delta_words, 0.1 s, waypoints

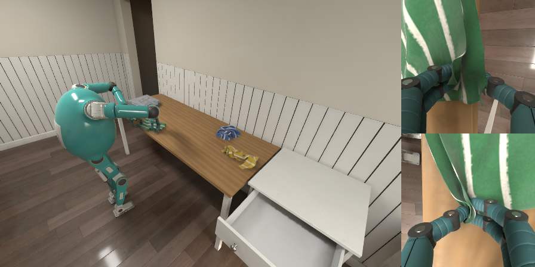R -393 837 1403, 6 100 7, 53 -9 84, 0, tips 0 -7 144, 12 10 146, -12 8 145. L -593 856 1510, 33 90 27, -69 43 -58, 28, tips 0 23 146, 12 -23 146, -12 -23 147. Base. Camera 1666, 2 52 85, 100 -5 0

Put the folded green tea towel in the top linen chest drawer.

R right 0t500510495i500489496m500493497 L right 2 up 4 away 2 tipnear 5 ccw 1 tipleft 6 close 28t500483495i500512496m500514496 B500500500
